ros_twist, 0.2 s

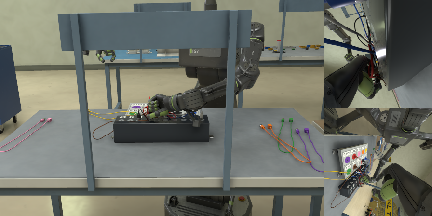R 393 -368 272, 65 57 -51, -65 76 1, 13, tips 15 27 124, 15 66 125, 6 43 74, -10 40 66, -22 39 59. L 578 -76 95, 45 -79 -43, 86 50 -2, 0, tips 15 -37 105, 18 -58 109, 6 -45 60, -10 -43 56, -22 -42 50. Base. Camera 1660 532 530, -85 -42 -31, -44 90 -2

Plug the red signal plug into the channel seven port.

right_twist: {linear: {x: 0.009, y: -0.002, z: -0.004}, angular: {x: 0.00, y: 0.00, z: 0.00}}
right_gripper: {position: 0.013}
right_thumb: {thumb_x: 0.000, thumb_y: 0.000, thumb_z: 0.000}
right_index: {index_x: 0.000, index_y: 0.000, index_z: 0.000}
right_middle: {middle_x: 0.000, middle_y: 0.000, middle_z: 0.000}
right_ring: {ring_x: 0.000, ring_y: 0.000, ring_z: 0.000}
right_little: {little_x: 0.000, little_y: 0.000, little_z: 0.000}
left_twist: {linear: {x: 0.008, y: -0.007, z: 0.078}, angular: {x: -0.03, y: -0.01, z: -0.01}}
left_gripper: {position: 0.000}
left_thumb: {thumb_x: 0.000, thumb_y: 0.000, thumb_z: 0.000}
left_index: {index_x: 0.000, index_y: 0.000, index_z: 0.000}
left_middle: {middle_x: 0.000, middle_y: 0.000, middle_z: 0.000}
left_ring: {ring_x: 0.000, ring_y: 0.000, ring_z: 0.000}
left_little: {little_x: 0.000, little_y: 0.000, little_z: 0.000}
cmd_vel: {linear: {x: 0.000, y: 0.000}, angular: {z: 0.00}}
